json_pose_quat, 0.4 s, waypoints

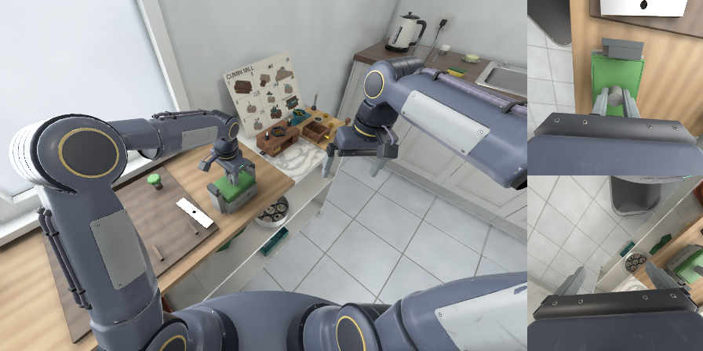R 385 -224 265, 0 0 -100, 0 100 0, 110. L 504 94 106, 5 1 -100, 68 73 4, 25. Base. Camera 50 -3 642, 66 -2 -76, -2 -100 0
{"right": {"position": [0.385, -0.224, 0.265], "rotation": [0.000, -0.001, -1.000, -0.001], "gripper": 0.110}, "left": {"position": [0.504, 0.094, 0.106], "rotation": [0.022, 0.369, 0.929, 0.013], "gripper": 0.025}, "base": [0.000, 0.000, 0.000]}

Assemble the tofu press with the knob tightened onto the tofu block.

{"left": {"position": [0.507, 0.095, 0.083], "rotation": [0.000, 0.369, 0.929, 0.000], "gripper": 0.000}}
